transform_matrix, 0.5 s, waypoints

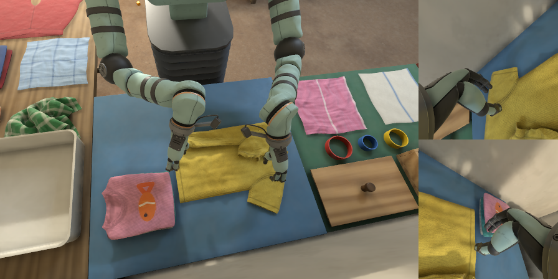R 567 -99 81, 0 0 -100, 82 -57 0, 37, tips 13 15 105, 17 64 105, 3 64 105. L 636 165 72, 0 0 -100, -98 -21 0, 37, tips 13 -14 104, 18 -64 106, 3 -64 105. Base. Camera 758 -77 681, -37 12 -92, 17 98 6
right matrix: 0.567 0.824 0.001 0.567 0.824 -0.567 0.001 -0.099 0.001 0.000 -1.000 0.081; gripper: 0.037; thumb: 0.013 0.015 0.105; index: 0.017 0.064 0.105; middle: 0.003 0.064 0.105
left matrix: 0.215 -0.977 0.004 0.636 -0.977 -0.215 0.005 0.165 -0.004 -0.005 -1.000 0.072; gripper: 0.037; thumb: 0.013 -0.014 0.104; index: 0.018 -0.064 0.106; middle: 0.003 -0.064 0.105
base: 0.000 0.000 0.000

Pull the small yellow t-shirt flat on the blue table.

right matrix: 0.567 0.824 0.001 0.565 0.824 -0.567 0.001 -0.099 0.001 0.000 -1.000 0.082; gripper: 0.038; thumb: 0.013 0.014 0.104
left matrix: 0.215 -0.977 0.004 0.633 -0.977 -0.215 0.005 0.165 -0.004 -0.005 -1.000 0.074; thumb: 0.012 -0.015 0.104; index: 0.018 -0.064 0.105
base: 0.035 0.000 0.000
